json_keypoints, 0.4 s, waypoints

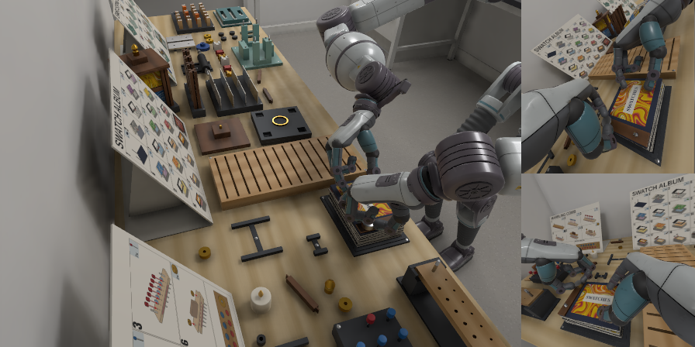R 782 151 72, 13 70 -71, 98 -18 0, 26, tips 24 26 153, 22 90 154, 9 54 91. L 836 254 62, 1 1 -100, -60 80 0, 7, tips 25 -37 133, 27 -76 135, 9 -54 85. Base. Camera 1245 590 650, -33 -66 -67, -89 45 -1
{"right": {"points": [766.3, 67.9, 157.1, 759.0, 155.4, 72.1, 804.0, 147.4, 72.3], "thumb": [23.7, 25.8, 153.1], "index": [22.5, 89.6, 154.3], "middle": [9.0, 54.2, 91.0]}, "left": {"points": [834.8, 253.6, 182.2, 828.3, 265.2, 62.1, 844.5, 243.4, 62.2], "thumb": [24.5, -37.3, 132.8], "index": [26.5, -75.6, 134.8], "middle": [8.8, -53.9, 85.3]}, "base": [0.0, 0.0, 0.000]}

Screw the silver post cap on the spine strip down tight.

{"right": {"points": [767.2, 68.1, 154.0, 759.9, 154.8, 68.3, 804.5, 146.9, 68.5], "thumb": [21.7, 25.7, 153.0], "index": [21.8, 90.3, 154.4], "middle": [9.0, 54.2, 89.6]}, "left": {"points": [836.6, 252.6, 180.7, 835.4, 262.0, 60.6, 839.2, 242.3, 60.7], "thumb": [25.6, -50.4, 127.1], "index": [28.5, -62.4, 128.9], "middle": [8.8, -54.0, 79.3]}, "base": [-0.2, -0.4, 0.000]}
